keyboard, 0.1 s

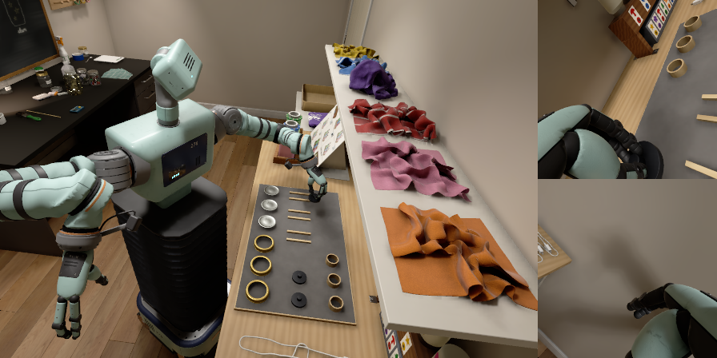R -284 531 291, 0 100 0, -9 0 -100, 81, tips 13 -10 103, 18 89 104, 3 90 105. L 229 726 871, 0 100 0, -82 0 58, 6, tips 13 -30 104, 20 -48 105, 5 -48 105. Base. Camera 852, 4 61 79, 100 -7 0

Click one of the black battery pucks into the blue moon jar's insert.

L> d3 r6 w27 x6
